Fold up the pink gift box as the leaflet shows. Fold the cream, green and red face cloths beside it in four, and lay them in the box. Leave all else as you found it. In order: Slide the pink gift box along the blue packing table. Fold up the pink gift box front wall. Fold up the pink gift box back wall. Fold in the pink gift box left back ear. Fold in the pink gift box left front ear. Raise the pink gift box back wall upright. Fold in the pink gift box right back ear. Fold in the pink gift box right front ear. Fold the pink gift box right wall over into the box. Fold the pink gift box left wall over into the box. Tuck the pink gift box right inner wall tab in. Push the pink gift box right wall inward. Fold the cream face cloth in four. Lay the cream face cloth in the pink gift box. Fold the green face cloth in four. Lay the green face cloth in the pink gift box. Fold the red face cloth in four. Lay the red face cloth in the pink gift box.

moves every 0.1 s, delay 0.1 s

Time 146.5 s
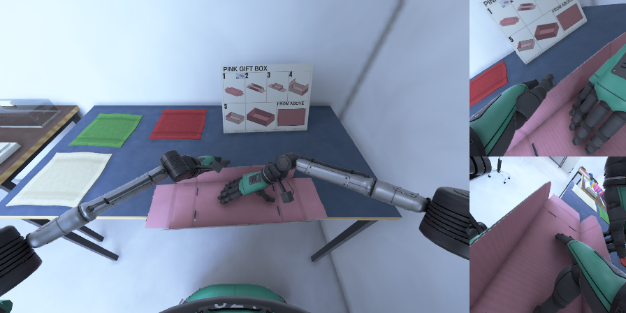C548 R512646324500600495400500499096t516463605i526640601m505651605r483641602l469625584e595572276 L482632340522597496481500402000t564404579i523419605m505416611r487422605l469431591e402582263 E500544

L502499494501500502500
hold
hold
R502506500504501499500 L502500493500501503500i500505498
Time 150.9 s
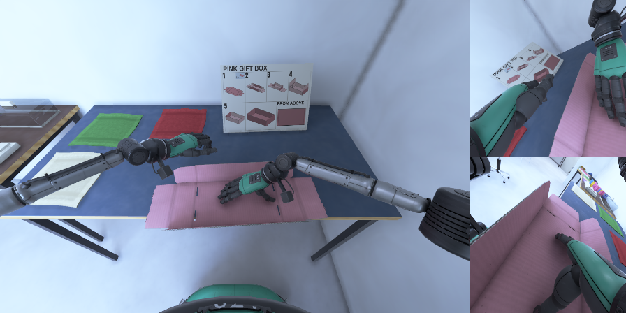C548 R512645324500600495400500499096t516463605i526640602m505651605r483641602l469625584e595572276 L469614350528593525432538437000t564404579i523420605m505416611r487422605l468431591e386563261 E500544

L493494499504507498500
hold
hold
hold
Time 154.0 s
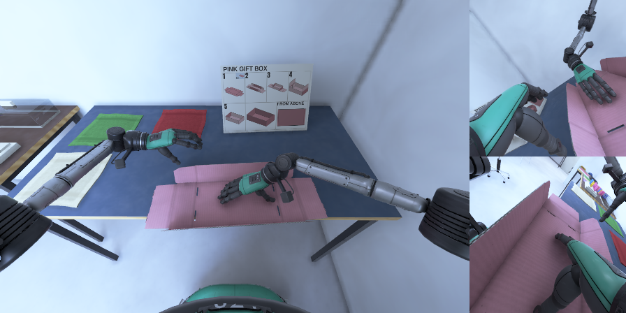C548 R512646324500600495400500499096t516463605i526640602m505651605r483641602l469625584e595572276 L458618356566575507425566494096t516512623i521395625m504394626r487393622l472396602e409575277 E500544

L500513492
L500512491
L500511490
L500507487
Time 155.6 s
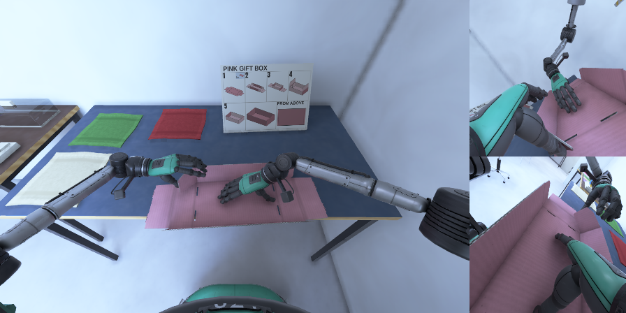C548 R512645324500600495400500499096t516463605i526640602m505651605r483641602l469625584e595572276 L465625333567574504426567496096t515513623i521395625m504394626r487393622l472396602e396580258 E500544

L519500496
L512500498e501500501
hold
L500500501
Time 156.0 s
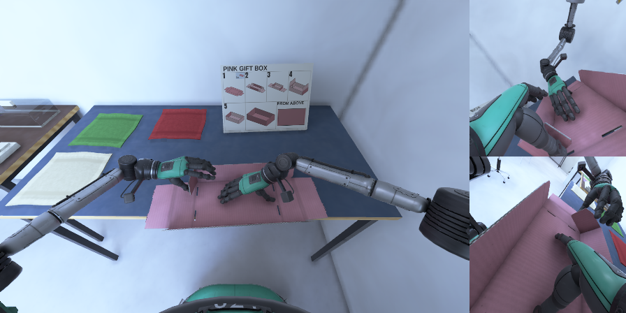C548 R512645324500600495400500499096t516463605i526640602m505651605r483641602l469625584e595572276 L471625332567574504426567496096t515513623i521395625m504394626r487393622l472396602e396580258 E500544

Lt500498501
hold
hold
L505494504
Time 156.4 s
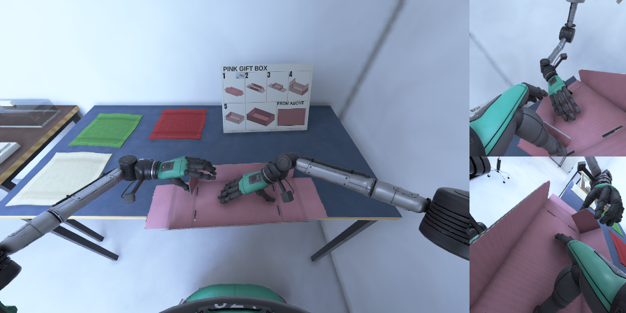C548 R512645324500600495400500499096t516463605i526640602m505651605r483641602l469625584e595572276 L471625332567574504426567496096t515513623i521395625m504394626r487393622l472396602e397580258 E500544

L510489507
L515491507
L518496506
L518500507
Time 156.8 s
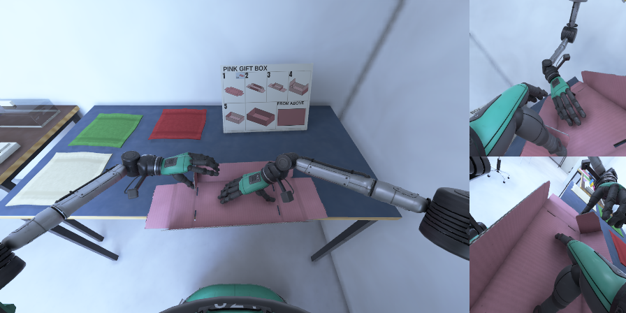C548 R512645324500600495400500499096t516463605i526640602m505651605r483641602l469625584e595572276 L476622334567574504426567496096t516513623i521395625m504394626r487393622l472396602e399581260 E500544

L517501509
L515502511
L513503511t499498501
L508502507
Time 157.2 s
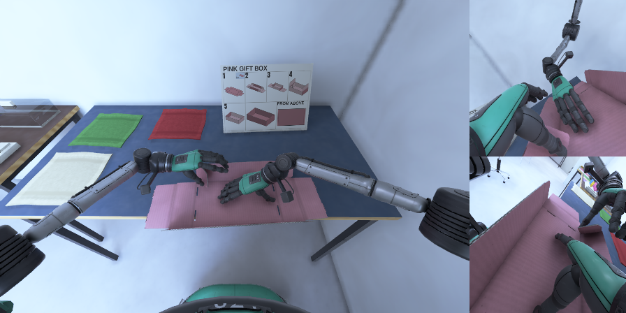C548 R512645324500600495400500499096t516463605i526640602m505651605r483641602l469625584e595572276 L483623338567574504426567496096t516513623i521395625m504394626r487393622l472396602e404582265 E500544

hold
hold
hold
L495499497t499499500
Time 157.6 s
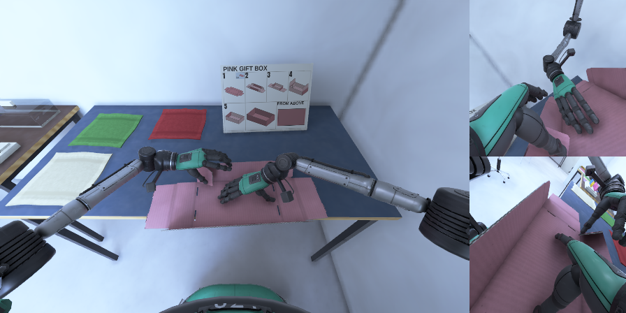C548 R512645324500600495400500499096t516463605i526640602m505651605r483641602l469625584e595572276 L484623339567574504426567496096t516512623i521395625m504394626r487393622l472396602e405583265 E500544

L491499493
L488499490e487495492
L487498491t499501500
L482498492
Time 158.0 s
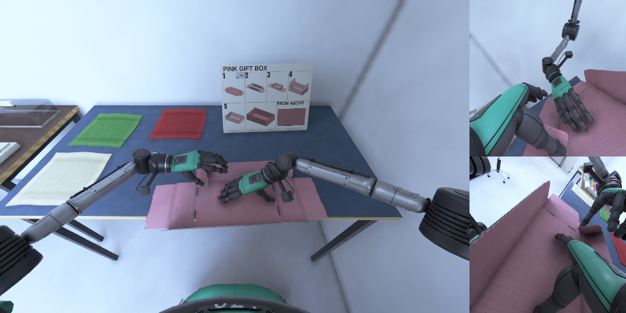C548 R512645324500600495400500499096t516463605i526640602m505651605r483641602l469625584e595572276 L479622335567574504426567496096t515511623i521395625m504394626r487393622l472396602e400581262 E500544

L477499494
L478500498
L482500501t501500500
L485501503
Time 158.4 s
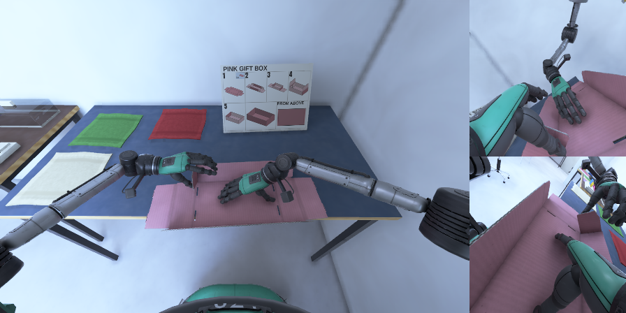C548 R512645324500600495400500499096t516463605i526640602m505651605r483641602l469625584e595572276 L471622334567574504426567497096t515512623i521395625m504394626r487393622l472396602e397580259 E500544

L485501502
L487495495500498500500
L488489487500497500500
L489486483500496500500
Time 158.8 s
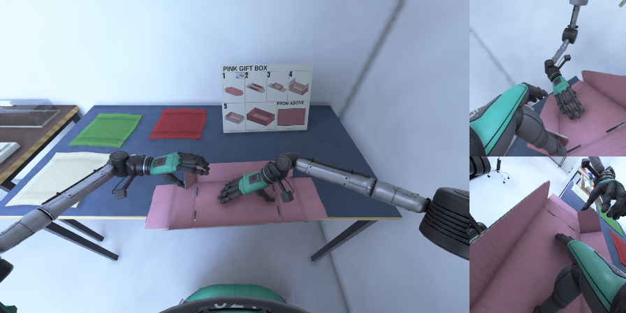C548 R512645324500600495400500499096t517463605i526640602m505651605r483641602l469625584e595572276 L465620332567574506426567495096t515512623i521395625m504394626r487393622l472396602e393578255 E500544

L489486483500496500500
L489485483499496500500
L490486482499496500500
L499489477500494499500e485489471
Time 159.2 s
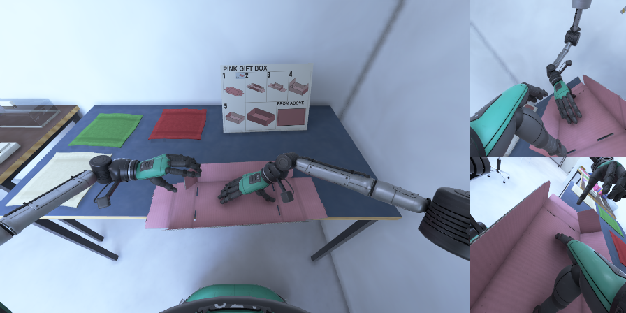C548 R512645324500600495400500499096t516463605i526640602m505651605r483641602l469625584e595572276 L460614324566574510426567490096t515512623i521395625m504394626r487393622l472396602e384571246 E500544

L508491471500492498500e488493464
L512492468500490498500e491494460
L513493468501490499500e494495460
L513493468501490499500e498497459
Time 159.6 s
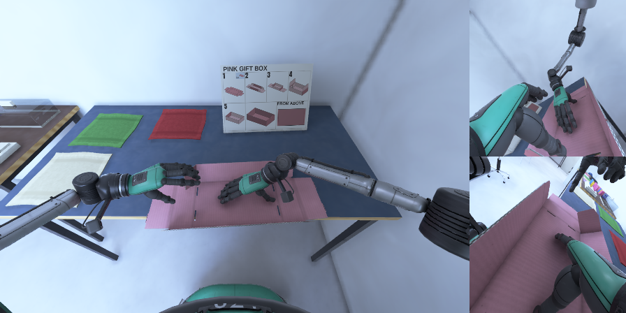C548 R512646324500600495400500499096t516463605i526640602m505651605r483641602l469625584e595572276 L464611312565573519430568480096t515512623i521395625m504394626r487393622l472396602e380569230 E500544

L513495469500490498500e502500458
L515500474500490498500e508506461
L517505480500490499500e513511466
L519507483500489499500e513510472
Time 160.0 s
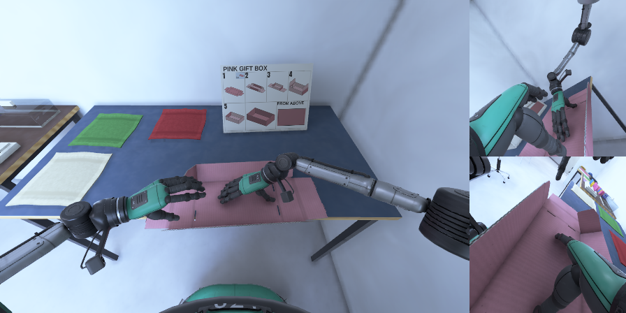C548 R512646324500600495400500499096t516463605i526640602m505651605r483641602l469625584e595572276 L470610301563572530435570470096t515512623i521395625m504394626r487393622l472396602e383570213 E500544

L519508484500489499500
L519509484500489499500
L518508486500490499500
L513511493500494500500
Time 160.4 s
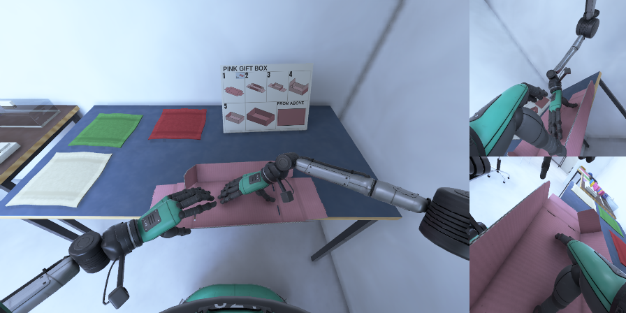C548 R512645324500600495400500499096t516463605i526640602m505651605r483641602l469625584e595572276 L478613295558571540441571460096t515512623i521395625m504394626r487393622l472396602e389574203 E500544

L507515503
L504518508
L503517508
L502510505
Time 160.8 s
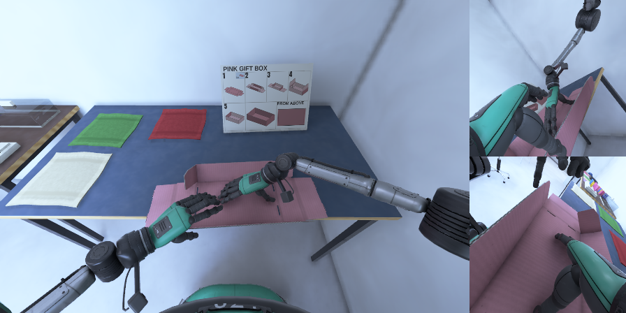C548 R512645324500600495400500499096t517463605i526640602m505651605r483641602l469625584e595572276 L480620297558571541442570459096t515512623i521395625m504394626r487393622l472396602e393579203 E500544

hold
L500500500
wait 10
L500497504
L499495508
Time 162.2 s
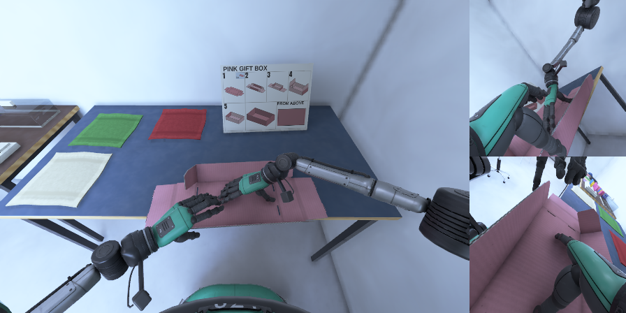C548 R512645324500600495400500499096t517463605i526640602m505651605r483641602l469625584e595572276 L481621297557571541442570459096t515512623i521395625m504394626r487393622l472396602e393580204 E500544

L499494510
L499495511
L499494514e495500515
L499495517t499500500e495501518
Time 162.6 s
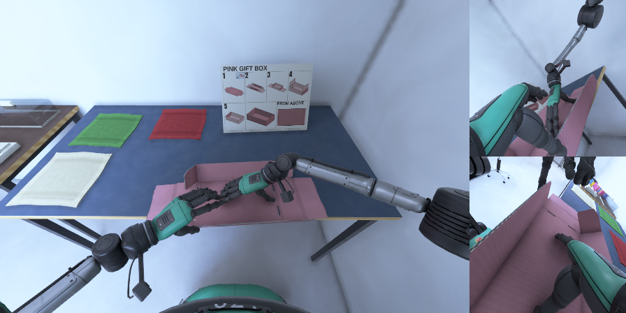C548 R512645324500600495400500499096t516463605i526640602m505651605r483641602l469625584e595572276 L480619302558571541442570459096t516512623i521395625m504394626r487393622l472396602e391580209 E500544

L499497520e497503519
L499500520e499505518
L499503519t497498501e502506516
L499505517t496497501e504507513
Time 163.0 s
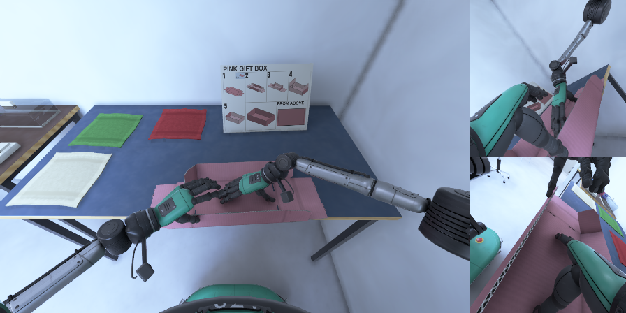C548 R512645324500600495400500500096t517463605i526640602m505651605r483641602l469625584e595572276 L480618310558571540442570459096t517515622i521395625m504394626r487393622l472396602e390581217 E500544

L499505515t496496501e505507510
L500506512t495496501e505506508
L500504507t495496501e503504504
Lt495496501e503503501
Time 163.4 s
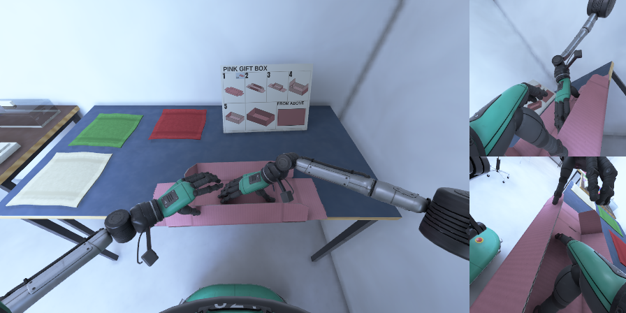C548 R512646324500600495400500500096t517463605i526640602m503651605r483641602l469625584e595572276 L480620315557571540442570459096t516514622i521395625m504394626r487393622l472396602e391584221 E500544

Lt495495501
hold
L500500502
L500501504
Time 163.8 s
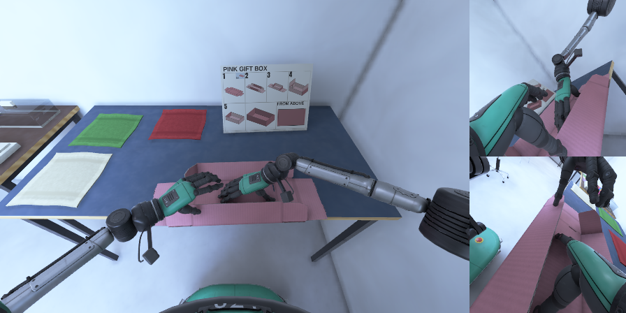C548 R512646324500600495400500500096t517463605i526640602m503651605r483641602l469625584e595572276 L480620315557571540442570459096t516513623i521395625m504394626r487393622l472396602e391584221 E500544

L500503506t495496501
L500504507t495496501
L500503507
L500502505
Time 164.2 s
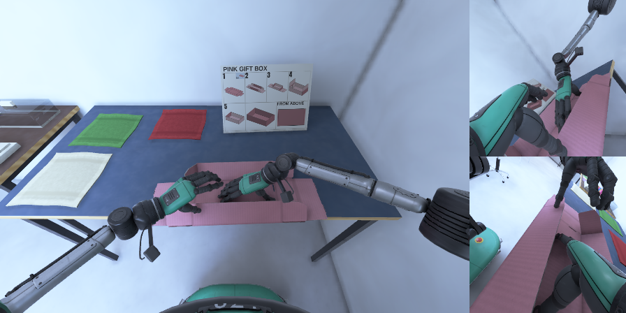C548 R512646324500600495400500500096t517463605i526640602m502651605r483641602l469625584e595572276 L479621317557571540442570459096t516513623i521395625m504394626r487393622l472396602e392585222 E500544

Lt493495501
hold
hold
L501498495
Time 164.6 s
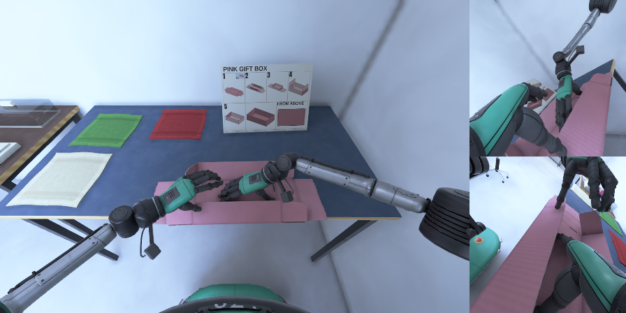C548 R512646324500600495400500500096t517463605i526640602m502651605r483641602l469625584e595572276 L479621318557572540442570458096t515511623i521395625m504394626r487393622l472396602e392585223 E500544

L501495489
L501493486
L501493485t497498500
L501496479t498499500e498494482
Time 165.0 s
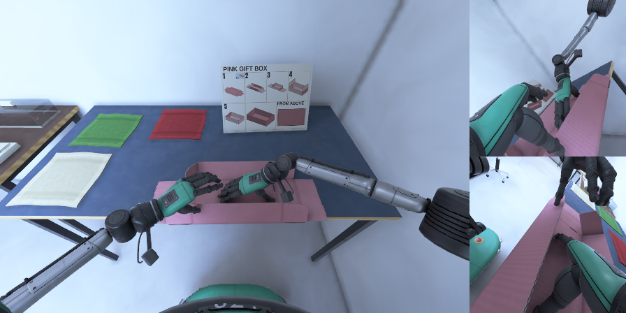C548 R512646324500600495400500500096t517463605i526640602m502651605r483641602l469625584e595572276 L479619313557571541442570459096t512510623i521395625m504394626r487393622l472396602e391582218 E500544

L501499475t499500500e500494477
L502504473t501501500e504496474
L500508476t502502500e506498476
L489509484500506500500t504502500e501496486
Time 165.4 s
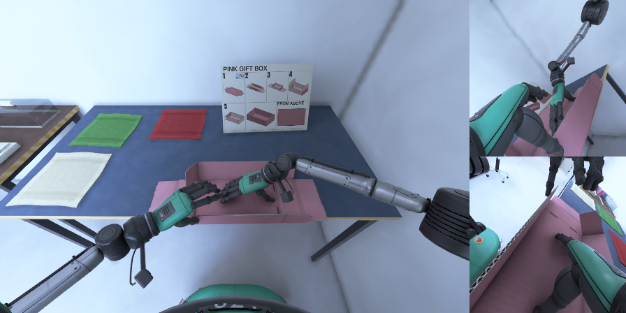C548 R512646324500600495400500500096t517463605i526640602m502651605r483641602l469625584e595572276 L480620303557571541442570459096t511510623i521395625m504394626r487393622l472396602e392580208 E500544

L477509491500511500500e495493499
L470510496499514501500t502501500
L470510497499514501500
L475510500499513501500
